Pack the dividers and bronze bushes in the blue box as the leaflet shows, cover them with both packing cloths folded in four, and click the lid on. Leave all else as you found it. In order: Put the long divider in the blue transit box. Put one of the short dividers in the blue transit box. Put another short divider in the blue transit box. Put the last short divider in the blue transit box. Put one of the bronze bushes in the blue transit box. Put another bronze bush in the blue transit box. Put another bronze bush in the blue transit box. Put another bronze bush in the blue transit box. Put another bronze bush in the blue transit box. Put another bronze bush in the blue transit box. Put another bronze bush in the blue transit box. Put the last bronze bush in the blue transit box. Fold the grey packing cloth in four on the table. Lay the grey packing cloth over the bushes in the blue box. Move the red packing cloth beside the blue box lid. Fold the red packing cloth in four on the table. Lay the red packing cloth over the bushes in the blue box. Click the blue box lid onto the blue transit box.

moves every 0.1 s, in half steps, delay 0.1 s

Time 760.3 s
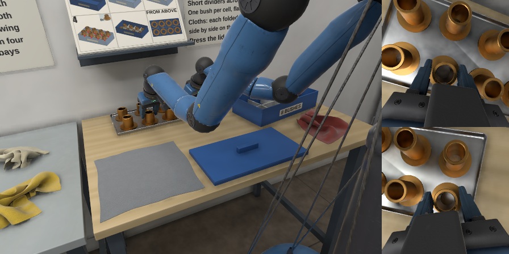C527 R488615523465587536572500569043e576577460 L445615504473587542585500553043e504576413

R500500500500500500490 L500498500500500500490
R500500500500500500490 L500498500500500500490
R500500500500500500490 L500498500500500500490
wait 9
R501480499 L501478499
R503458497 L502454496
R509430489 L508430488
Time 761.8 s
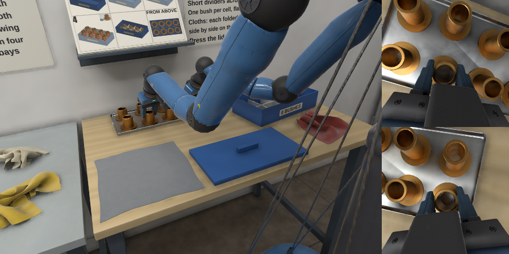C527 R488613523466587536572500569043e575577460 L445612504474587542585500553043e503575413

R522416480 L518416478
R538422482 L531422478
R550440493 L545442484
R568464507500504500500 L562466498
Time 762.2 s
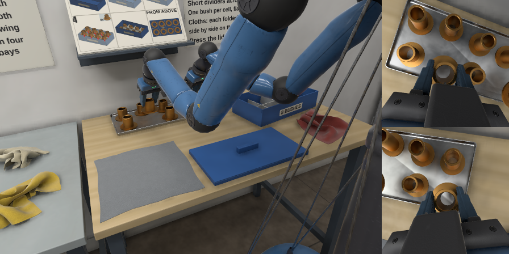C527 R493598520465587536572500570043e576577459 L449598501474587542585500553043e504576413

R583482518500506500500 L576482507
R591492524500506500500 L583490512
R595494526500506500500 L586494512
R595496523500506500500 L586496512
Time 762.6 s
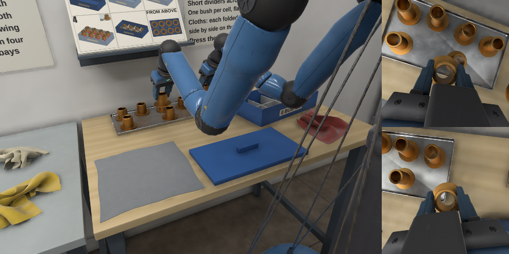C527 R510594523466587537574500567043e585582459 L464593502473587542585500553043e511578412

R594496521500506500500 L584496511
R592496523501506499500 L584496511
R593496524501506499500 L583496512501502499500
R593498524500506500500 L584496514
